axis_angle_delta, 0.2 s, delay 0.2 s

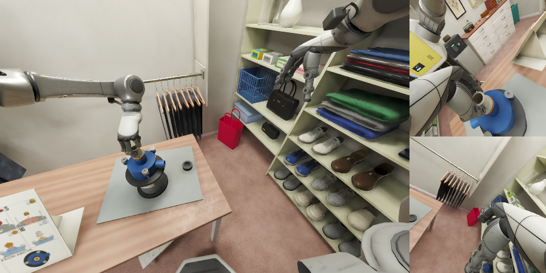R 498 -324 528, 0 0 -100, 100 0 0, 104, tips 9 -10 133, 25 112 135, 7 113 135, -11 113 131. L 541 216 292, 0 1 -100, 100 -10 0, 27, tips 15 -28 134, 26 -71 135, 7 -72 135, -11 -47 60. Base. Camera 137 -12 699, 73 -10 -68, -13 -99 0

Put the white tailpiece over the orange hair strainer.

right position: 0.1 0.0 0.0
left position: 0.1 0.1 -0.7; rotation: 0.00 0.01 1.00 17.7; gripper: 1.2; thumb: 0.1 -1.8 -0.5; index: -0.2 0.9 -0.2; middle: -0.1 0.8 -0.2; ring: 0.0 0.1 0.0
base: 0.0 0.0 0.0
